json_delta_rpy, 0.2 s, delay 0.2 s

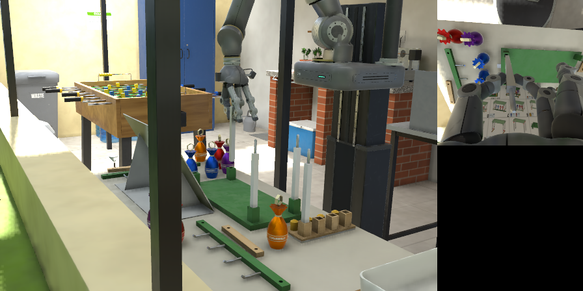R 365 -152 267, -1 6 -100, -5 100 6, 10, tips 0 -19 175, 30 100 175, 0 15 177, -30 95 176. Base. Camera 1174 1334 551, -44 -87 -23, -89 45 1

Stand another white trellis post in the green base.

{"arm": {"position": {"x": -0.4, "y": 0.2, "z": -1.2}, "grip": 0.00}}
